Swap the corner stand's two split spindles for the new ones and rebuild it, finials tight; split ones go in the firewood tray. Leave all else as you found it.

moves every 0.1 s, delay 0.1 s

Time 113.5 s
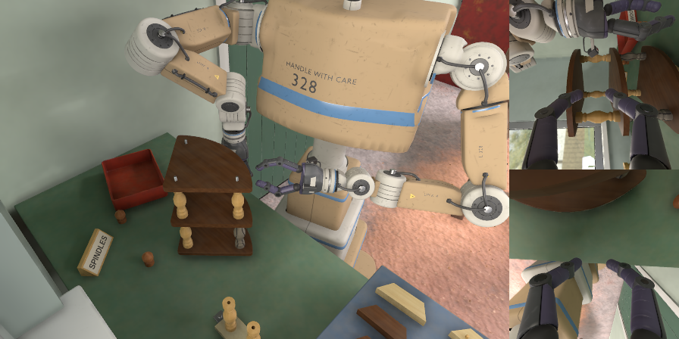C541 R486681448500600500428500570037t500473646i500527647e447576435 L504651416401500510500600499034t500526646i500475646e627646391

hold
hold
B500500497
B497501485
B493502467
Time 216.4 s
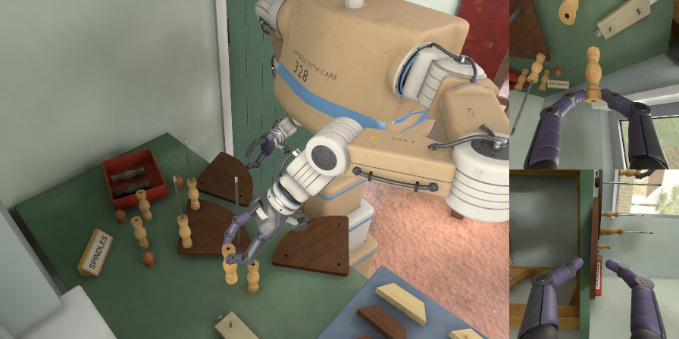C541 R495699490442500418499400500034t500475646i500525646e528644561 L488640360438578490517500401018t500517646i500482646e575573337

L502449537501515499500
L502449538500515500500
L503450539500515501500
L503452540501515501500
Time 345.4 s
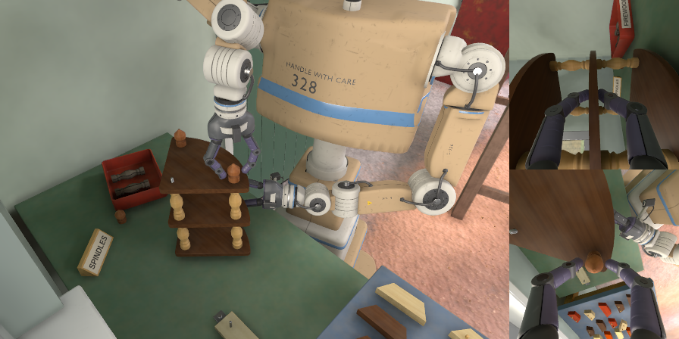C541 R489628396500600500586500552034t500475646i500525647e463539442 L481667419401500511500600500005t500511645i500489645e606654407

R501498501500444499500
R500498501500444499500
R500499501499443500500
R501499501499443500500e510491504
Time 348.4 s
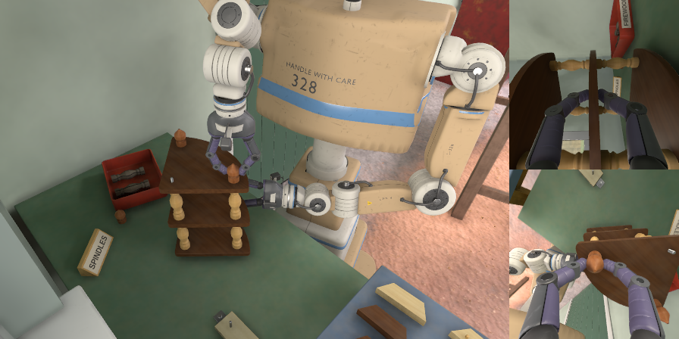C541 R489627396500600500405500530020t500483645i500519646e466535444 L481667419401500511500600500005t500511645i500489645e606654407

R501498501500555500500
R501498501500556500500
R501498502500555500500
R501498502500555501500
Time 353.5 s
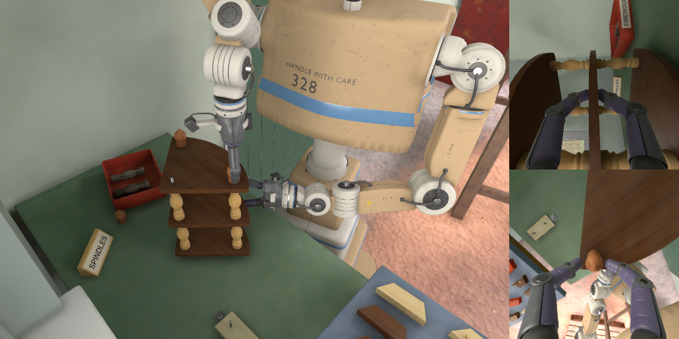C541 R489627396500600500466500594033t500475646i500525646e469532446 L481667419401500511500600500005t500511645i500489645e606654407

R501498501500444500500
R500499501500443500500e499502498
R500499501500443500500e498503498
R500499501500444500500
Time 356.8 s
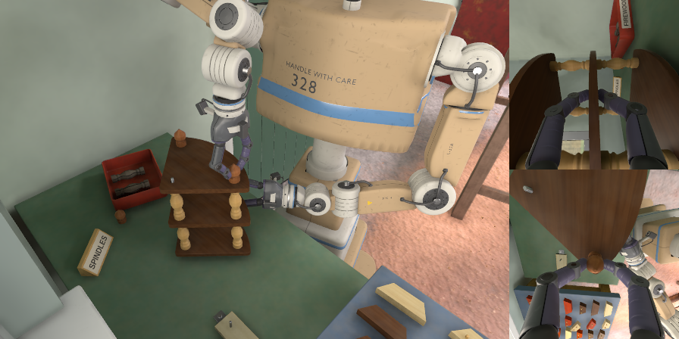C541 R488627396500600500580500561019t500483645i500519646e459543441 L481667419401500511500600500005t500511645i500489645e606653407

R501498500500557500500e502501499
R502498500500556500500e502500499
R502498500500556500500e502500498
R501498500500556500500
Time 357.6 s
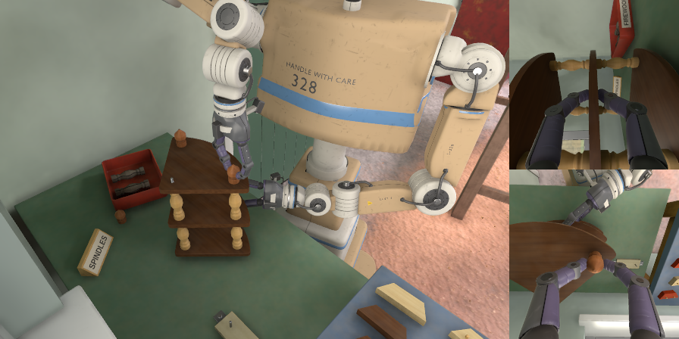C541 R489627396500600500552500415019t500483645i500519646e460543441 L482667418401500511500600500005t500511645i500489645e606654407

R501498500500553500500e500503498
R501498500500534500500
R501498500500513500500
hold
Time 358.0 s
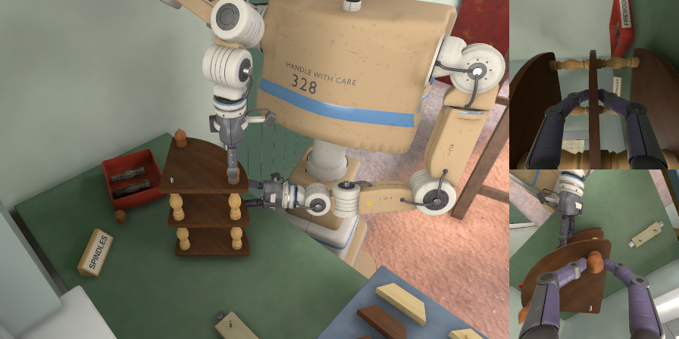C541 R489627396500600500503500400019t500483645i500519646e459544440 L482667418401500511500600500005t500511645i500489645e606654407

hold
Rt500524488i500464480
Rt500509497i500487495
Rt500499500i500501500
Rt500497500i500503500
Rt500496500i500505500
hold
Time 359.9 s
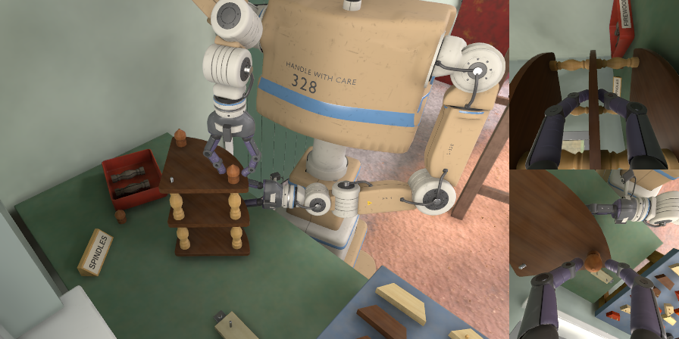C541 R489627396500600500600500505033t500475646i500525646e464536444 L481667419401500511500600500005t500511645i500489645e606653407

R500499501500443500500
R501499501500444500500e510492503
R501498501500444500500
R501498501500443500500e505497501
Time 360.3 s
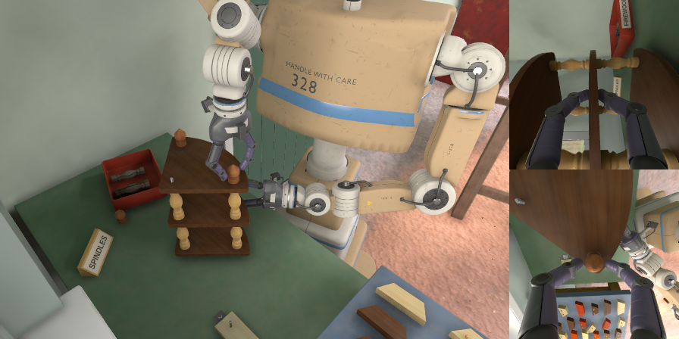C541 R489627396500600501554500584033t500475646i500525646e468533445 L481667419401500511500600500005t500511645i500489645e606653407

R501499501499443500500
R501499501499444499500e501500500
R500499501500443500500
R500499501500444500500e500501498
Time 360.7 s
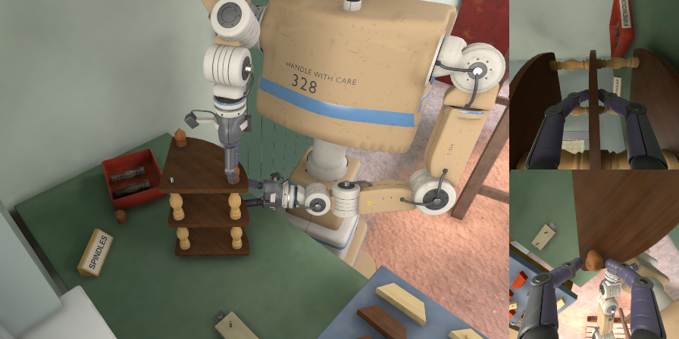C541 R488627396500600500474499597033t500475646i500525646e469532446 L481667419401500511500600500005t500511645i500489645e606654407

R501498501500444500500e497503498
R501498501500443500500
R501499501500443500500e500501499
R501499501499443500500
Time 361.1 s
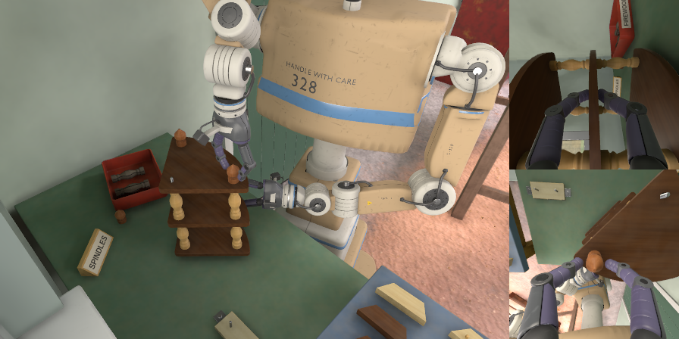C541 R489627396500600501416499555033t500475646i500525646e469532445 L482667419401500511500600500005t500511645i500489645e606653407

R500499501499443499500e498502499
R501498501500444500500
R500499501500444500500e501501499
R501499501500444500500
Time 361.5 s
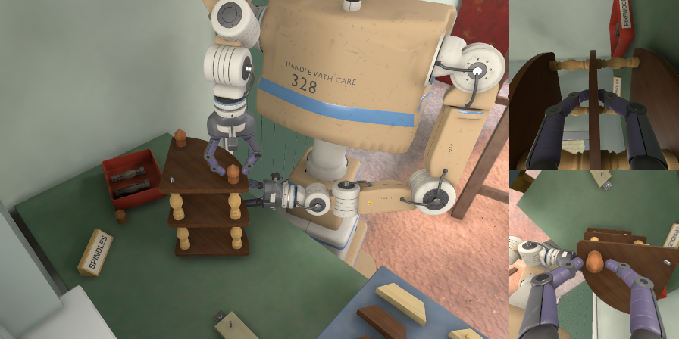C541 R489627396500600500404500474033t500475646i500525646e470532446 L482667419401500511500600500005t500511645i500489645e606654407

R501499501500447500500
R501498501500466500500
R501499501500488500500
hold
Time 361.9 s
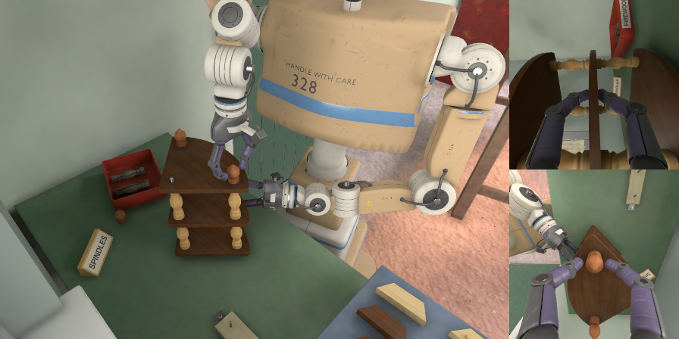C541 R489627396500600500428500430033t500475646i500525646e471531446 L481667419401500511500600500005t500511645i500489645e606654407

hold
R500498501t500505500i500496500
hold
R500499501t500505500
Rt500505500i500496500
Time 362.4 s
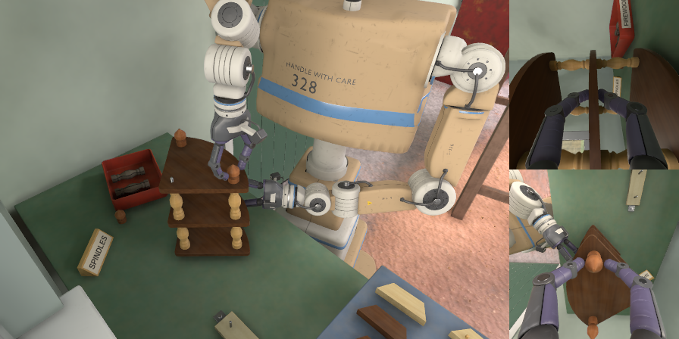C541 R489627396500600500428500430026t500479646i500522646e471531446 L481667419401500511500600500005t500511645i500489645e606654407

Rt500501500i500496501
Ri500499501
Rt500513495i500483493
Rt500526488i500466482
Rt500534481i500456471
hold
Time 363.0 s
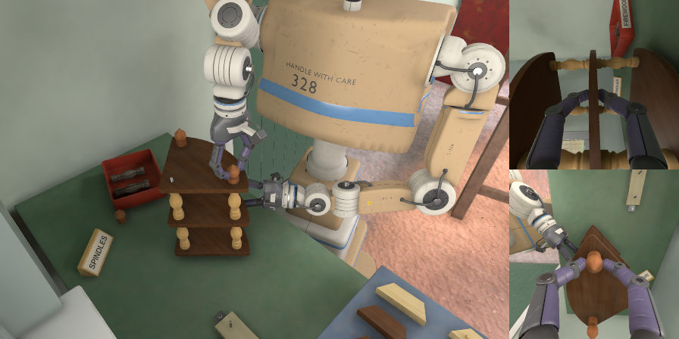C541 R489627396500600500428500430020t500482645i500519646e471531446 L481667419401500511500600500005t500511645i500489645e606654407

R500499502500504500500i500456472
R500498502500522500500
R500498502500542500500
R500499501500552500500
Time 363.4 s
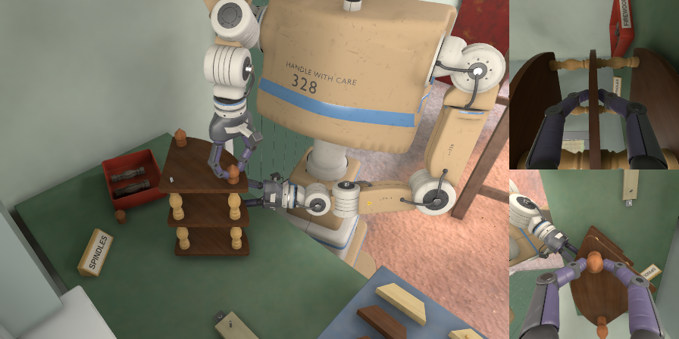C541 R489627396500600500410500456019t500483645i500519646e469532446 L481667419401500511500600500005t500511645i500489645e606654407

R500498501500553500500
R501498502500553500500
R501498502500554500500
R501498502500554500500
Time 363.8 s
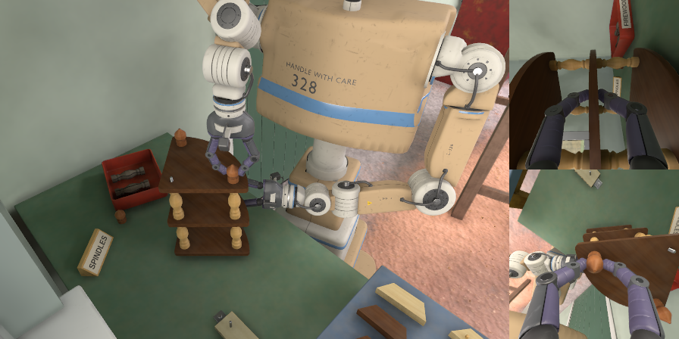C541 R488627396500600500406500533019t500482645i500519646e465536444 L481667419401500511500600500005t500511645i500489645e606654407

R501498501500553500500
R501498501501553500500
R501498501501553500500e496507496
R501498501500554500500
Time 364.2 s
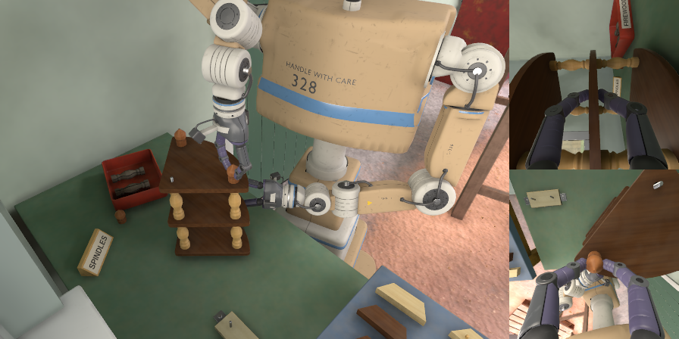C541 R488627396500600500466500594019t500483645i500519646e462539443 L481667419401500511500600500005t500511645i500489645e606654407

R501498501500553501500
R501498501500553501500
R501498501500554500500
R501498501500554500500e497505497
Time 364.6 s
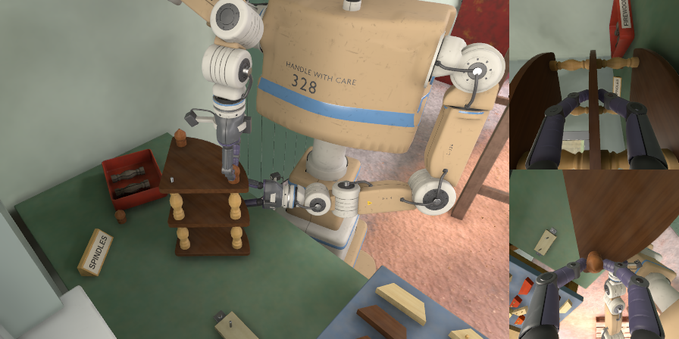C541 R488627396500600500533500594019t500483645i500519646e460543441 L482667419401500511500600500005t500511645i500489645e606654407

R501498501500552500500e501499499
R502498501500544500500
R502498501500537500500
R501498501500532500500e503498500
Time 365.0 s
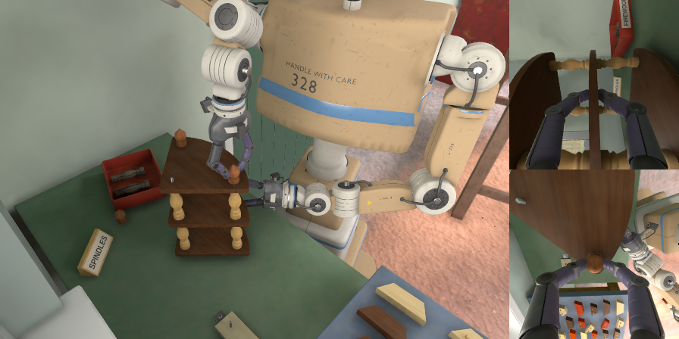C541 R488627396500600500584500554019t500483645i500519646e459544440 L482667419401500511500600500005t500511645i500489645e606653407

R501498501500531500500
R501498501500531500500
R501498501500530500500
R501498500500523500500t500531483i500456471e503500499
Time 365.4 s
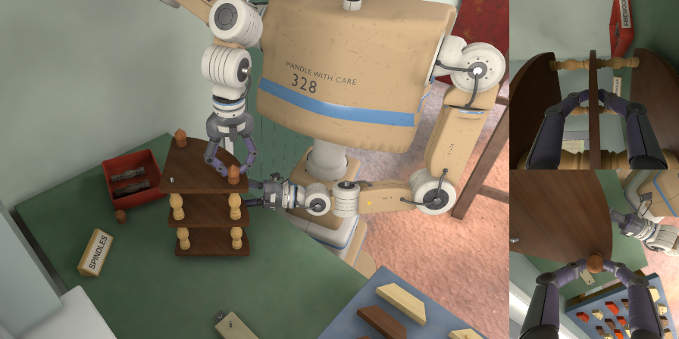C541 R488627396500600500599500513019t500483645i500519646e459544441 L482667419401500511500600500005t500511645i500489645e606653407

R502498501500516500500
R501499501500499500500
hold
hold
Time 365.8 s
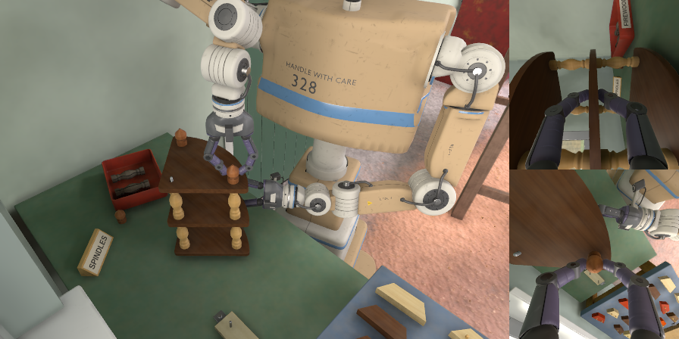C541 R488628396500600500600500506019t500482645i500519646e459543441 L482667419401500511500600500005t500511645i500489645e606654407

hold
hold
R502499501500505500500
R502499501500511500500e502498500
R502499500500513500500
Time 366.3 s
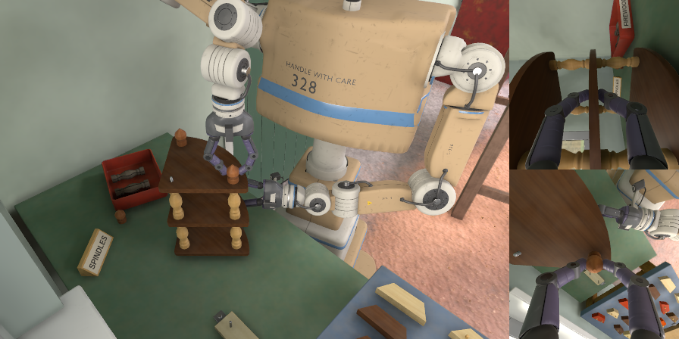C541 R488628396500600500600500499019t500482645i500518646e459543441 L481667419401500511500600500005t500511645i500489645e606654407

R502498501500513500500
R501499501500497500500
hold
hold
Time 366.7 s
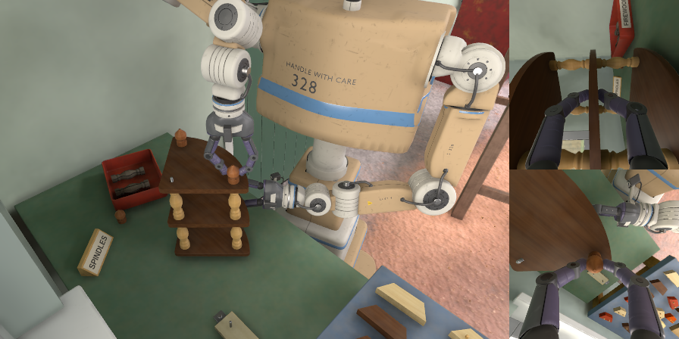C541 R488628396500600500600500497019t500483645i500519646e459543441 L482667418401500511500600500005t500511645i500489645e606653407

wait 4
Rt500520491i500470485
Rt500503499i500494499
Rt500498500i500501500
Rt500496500i500503500
R500499501t500492500i500506500
Rt500492500i500507500
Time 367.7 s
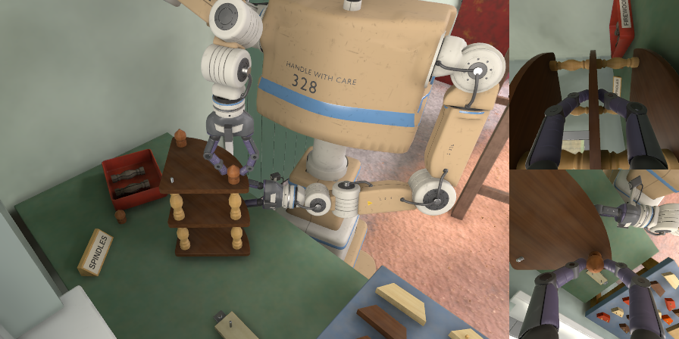C541 R488627396500600500600500497029t500478645i500523646e459543441 L482667419401500511500600500005t500511645i500489645e606654407

Ri500506500
Rt500497501i500502500
hold
hold
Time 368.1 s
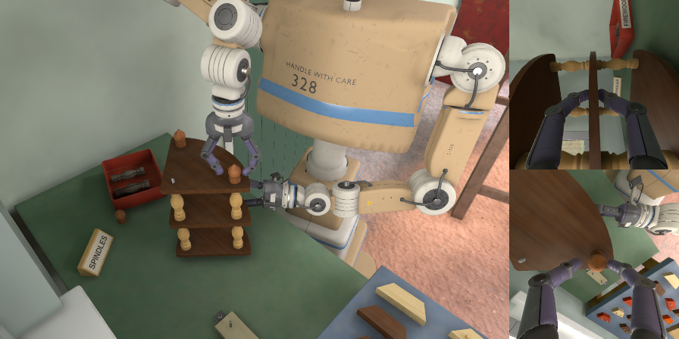C541 R488627396500600500600500497040t500472646i500528646e459543441 L481667419401500511500600500005t500511645i500489645e606654407

R501487501
R501475501
R497472502e508483511
R491476502e507482513
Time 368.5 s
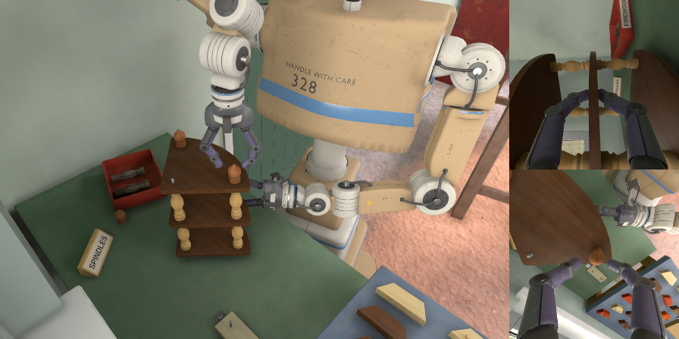C541 R487619396500600500600500497039t500472646i500528646e461538444 L481667419401500511500600500005t500511645i500489645e606654407

R480485502
R469495502500501500500
R455502503
R445505504
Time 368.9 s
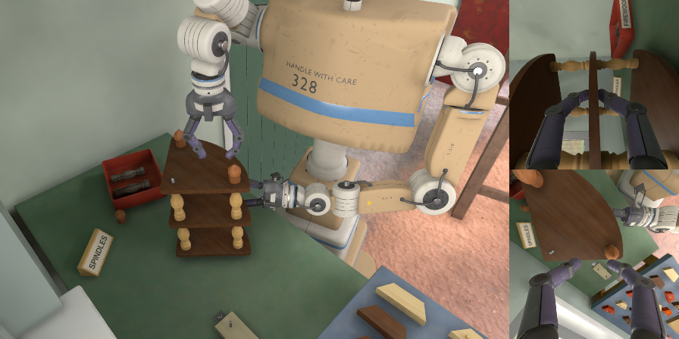C541 R475617397501600500600499496039t500472646i500528646e457536449 L482667419401500511500600500005t500511645i500489645e606654407

R440508505
R439510506
R441515508
R444521510500501501500
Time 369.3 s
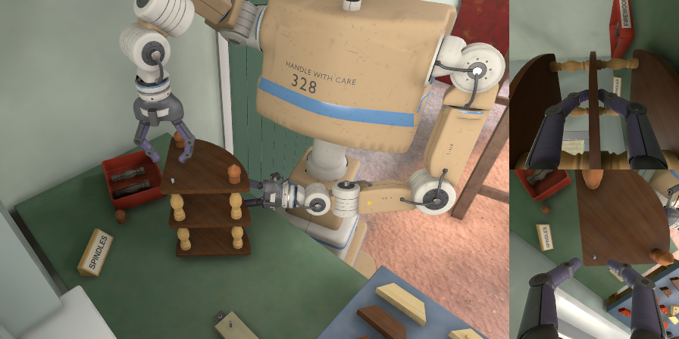C541 R448622399501600500600499496039t500472646i500528646e447540454 L481667419401500511500600500005t500511645i500489645e606654407

R450529513
R457536515e473529507
R464543518e472533509
R469548520e473536511
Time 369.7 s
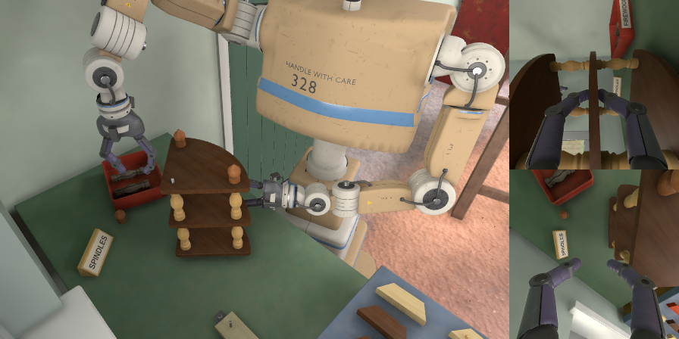C541 R427640406501600500600499496039t500472646i500528646e436552457 L481667419401500511500600500005t500511645i500489645e606654407

R472550522e475539512
R473550522499501501500e478540512
R474550521e482541511
R475549520e487538509
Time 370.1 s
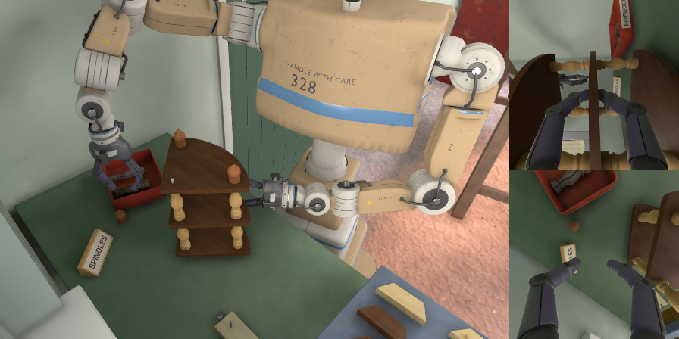C541 R416660414501600500600499495039t500472646i500528646e426568463 L481667419401500511500600500005t500511645i500489645e606653407

R476548521500501501500e489537509
R477544519e494537506
R483533515
R489522510
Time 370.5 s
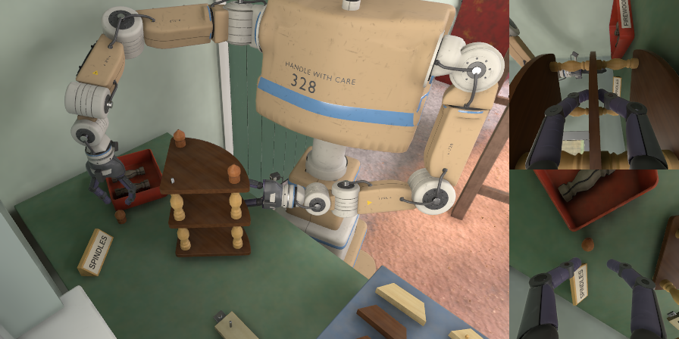C541 R406679421501600500600499494039t500472646i500528646e423582466 L481667419401500511500600500005t500511645i500489645e606653407

R496509505
hold
hold
hold
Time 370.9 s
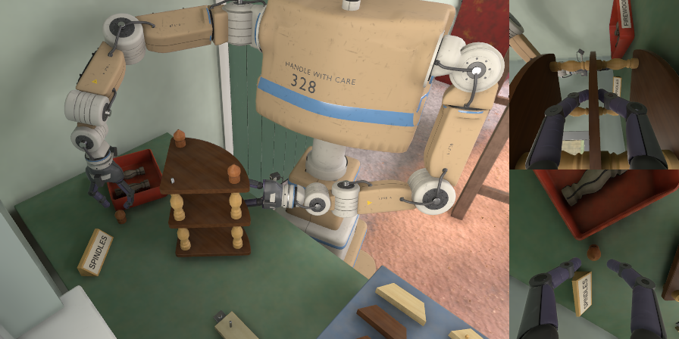C541 R405682422500600500600500494039t500472646i500528646e423584466 L481667419401500511500600500005t500511645i500489645e606653407

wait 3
R502497500
hold
R502498500
hold
hold
R501506501
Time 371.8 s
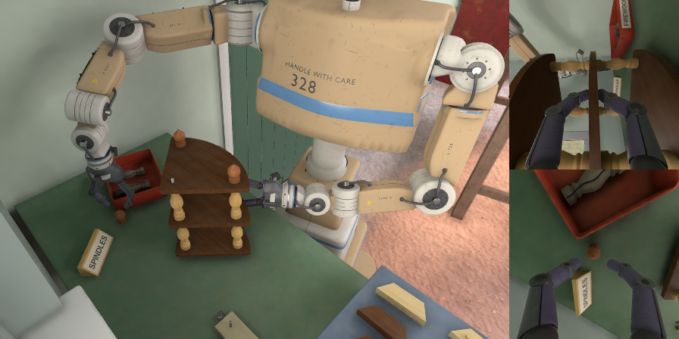C541 R405682422500600500600500494039t500472646i500528646e423584466 L481667419401500511500600500005t500511645i500489645e606653407

R501513502
R501516502
R501516501500500501500
R501514501
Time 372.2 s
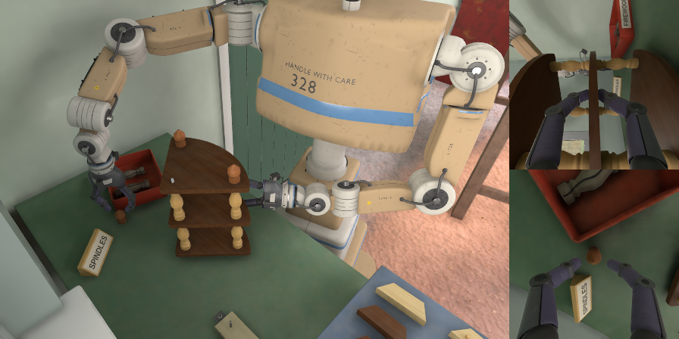C541 R405688423500600500600500494039t500472646i500528646e424588464 L481667419401500511500600500005t500511645i500489645e606653407

R501511501
R502506501
hold
hold
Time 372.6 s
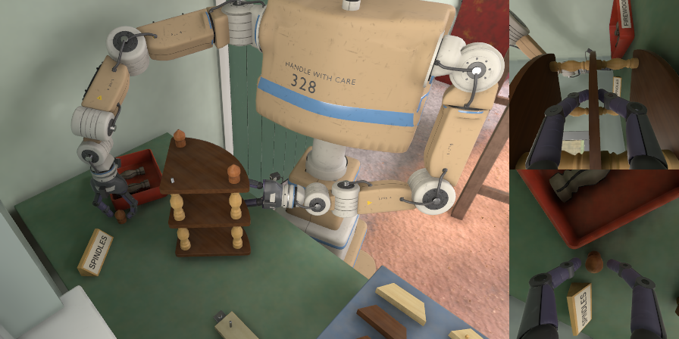C541 R405692422500600500600500494039t500472646i500528646e424591464 L481667419401500511500600500005t500511645i500489645e606653407

hold
Rt500506500i500495500
hold
Rt500506500
Rt500506500i500495500
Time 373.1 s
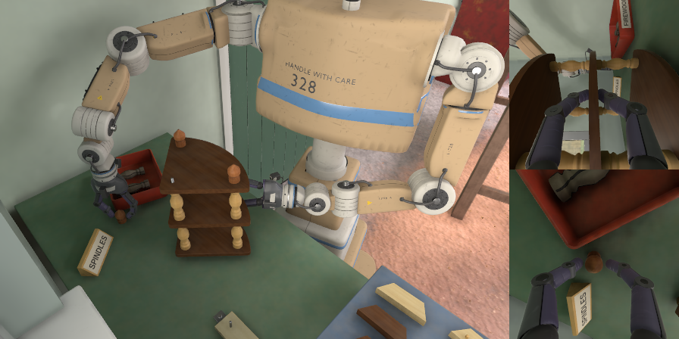C541 R405692423500600500600500494030t500477646i500524646e424591464 L481667419401500511500600500005t500511645i500489645e606653407

Rt500506500i500495500
Rt500506500
Rt500504498i500495498
R501499501t500510495i500484494
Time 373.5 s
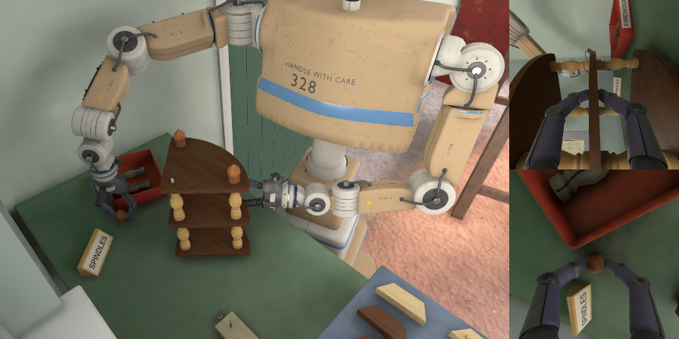C541 R405692422500600500600500494024t500481647i500522647e424591464 L481667419401500511500600500005t500511645i500489645e606653407

Rt500517492i500473488
Rt500519491i500471487
hold
R502498500
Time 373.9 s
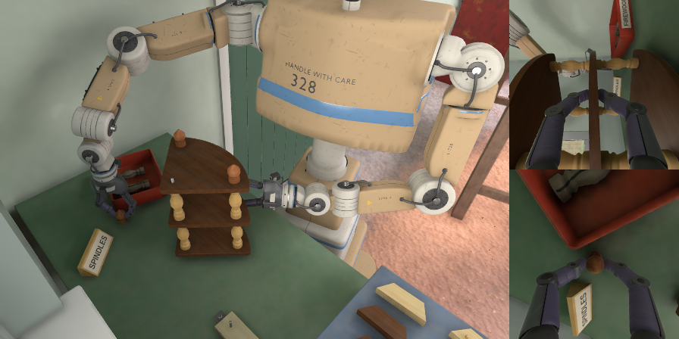C541 R405692423500600500600500494021t500483645i500520646e424591464 L481667419401500511500600500005t500511645i500489645e606653407

R502497500t500518492
R501496500
R501491501
R501484501
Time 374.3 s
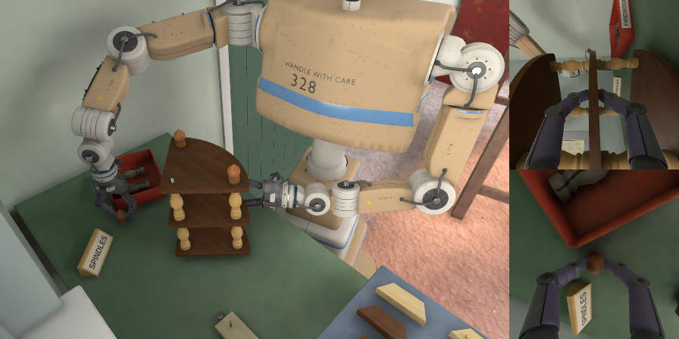C541 R405692422500600500600500494021t500483645i500520646e424590464 L481667419401500511500600500005t500511645i500489645e606653407

R502484501
R502490500
hold
hold
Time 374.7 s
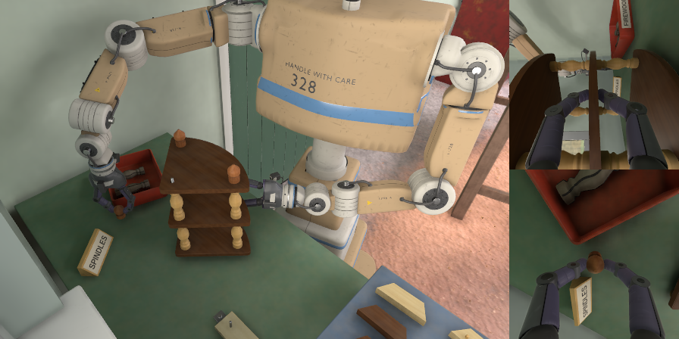C541 R405687422500600500600500494021t500483645i500520646e423588465 L481667419401500511500600500005t500511645i500489645e606653407

hold
R504490499500494500500
R508481497500486500500
R515470492500472500500
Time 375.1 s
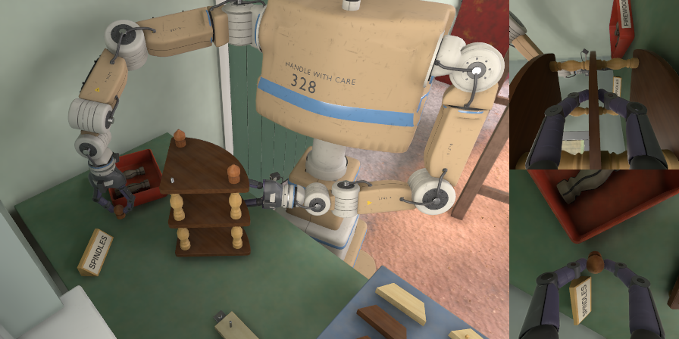C541 R405685422500600500600500500021t500483645i500520646e423585465 L481667419401500511500600500005t500511645i500489645e606653407

R521464487500459500500
R525460485500451500500
R526458484500448500500
R526457484501447500500
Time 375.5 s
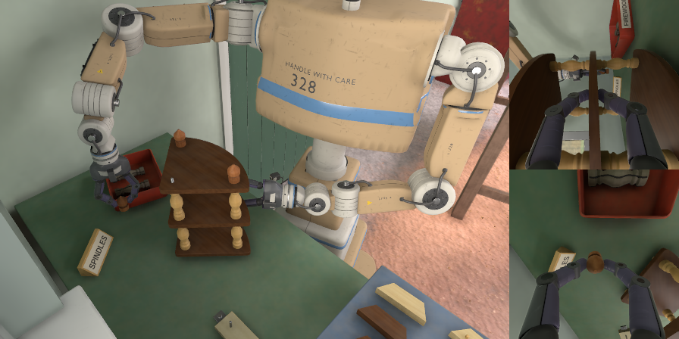C541 R414670416499600499581501558021t500483645i500520646e425573464 L481667419401500511500600500005t500511645i500489645e606653407

R527457484501447499500
R526458484500448499500
R526457484500447499500
R526458484500448500500
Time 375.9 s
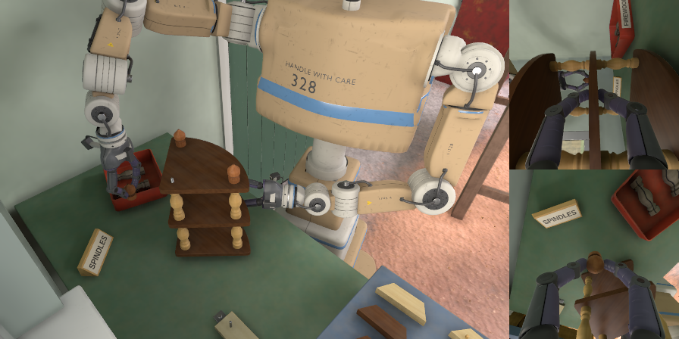C541 R426650408500600500505500600021t500483645i500520646e430561459 L481667419401500511500600500005t500511645i500489645e606653407

R526458484500448500500
R528457484500446500500
R529457484500446500500
R530459486500446500500
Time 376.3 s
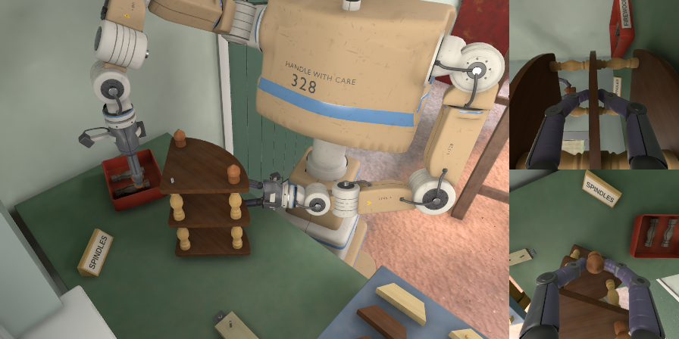C541 R436634402500600500442500581021t500483645i500520646e440548455 L481667419401500511500600500005t500511645i500489645e606653407

R533461487501446499500
R534464489500448499500
R534465490500450500500
R527474494500461500500
